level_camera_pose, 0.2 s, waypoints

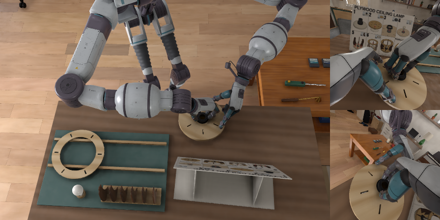R 119 1314 741, -1 100 0, 95 1 32, 42, tips 20 26 153, 33 88 155, 8 90 155. L 189 1315 758, -63 77 -13, -20 0 98, 85, tips 22 13 152, 22 -130 153, 8 -54 93. Base. Camera 1394, -4 86 51, 100 4 0
R530829435499600500595501532042t500500500i500500500m500500500 L547829439437577487480500598085t500500500i500500500m500500500 B500500500

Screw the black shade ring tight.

R530829436500600499597500475028t503513498i500494499m500490497 L547829439437577488480499598084
